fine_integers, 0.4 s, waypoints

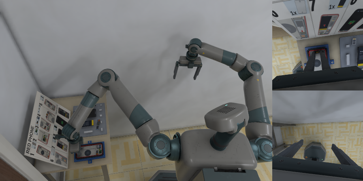R 618 23 289, 0 0 -100, 0 -100 0, 128. L 180 692 31, 0 0 -100, 98 19 0, 21. Base. Camera -321 378 1225, 65 -2 -76, 2 -100 4
61817,2309,28922,31401,-4,-26,12800,18015,69219,3125,19975,24223,30,2128,0,0,0

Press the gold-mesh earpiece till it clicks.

61811,2294,28925,31412,-6,-24,12800,18014,69281,3645,19968,24220,52,2084,-2,7,0
